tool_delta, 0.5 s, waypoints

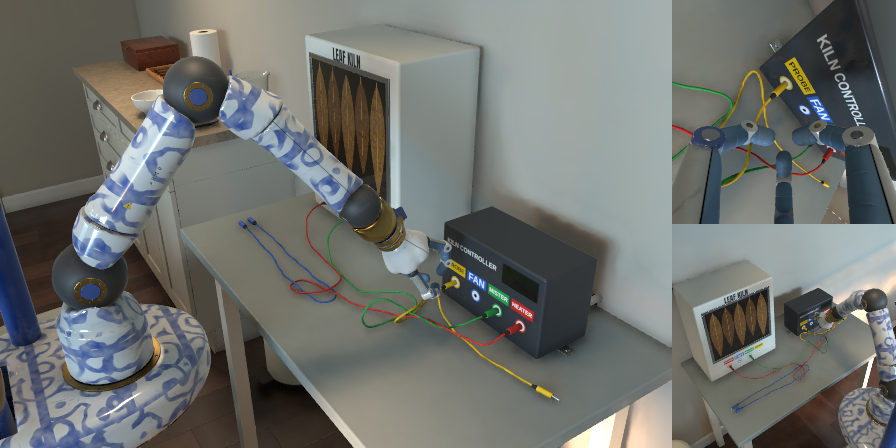R 161 660 1033, 57 78 26, 71 -31 -63, 22, tips 0 -19 133, 16 9 132, -17 10 133. Base. Camera 758, -2 46 89, 100 5 0

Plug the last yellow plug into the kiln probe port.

R424626506490487520499t500501500i501500500m499500500 B500500500
